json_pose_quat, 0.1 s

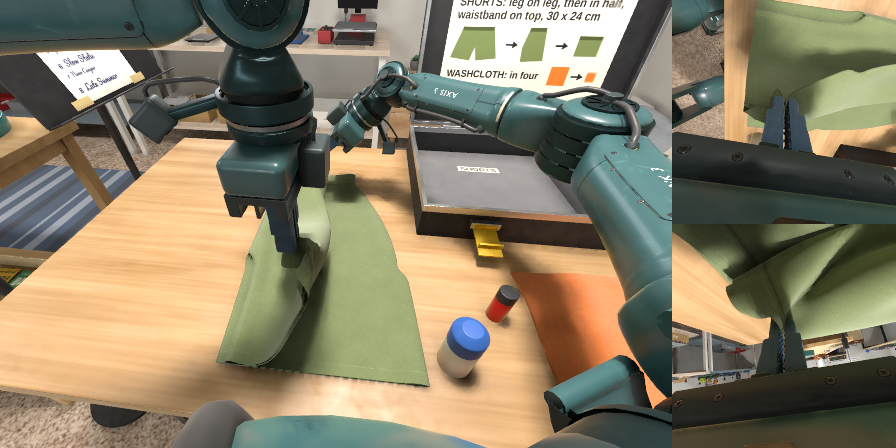R 657 -184 875, 33 64 -70, -89 46 0, 4. L 335 -56 965, 0 0 -100, 89 -46 0, 4. Base. Head -20 42. Camera 108 -29 1185, 70 -25 -67, -34 -94 0
{"right": {"position": [0.657, -0.184, 0.875], "rotation": [0.331, -0.479, 0.787, 0.204], "gripper": 0.004}, "left": {"position": [0.335, -0.056, 0.965], "rotation": [0.000, 0.855, 0.519, 0.002], "gripper": 0.004}, "base": [0.000, 0.000, 0.000], "head": [-0.349, 0.732]}

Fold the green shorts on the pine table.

{"right": {"position": [0.651, -0.197, 0.864], "rotation": [0.337, -0.477, 0.785, 0.206], "gripper": 0.001}, "left": {"position": [0.325, -0.074, 0.946], "rotation": [0.001, 0.855, 0.519, 0.001], "gripper": 0.001}, "head": [-0.347, 0.732]}
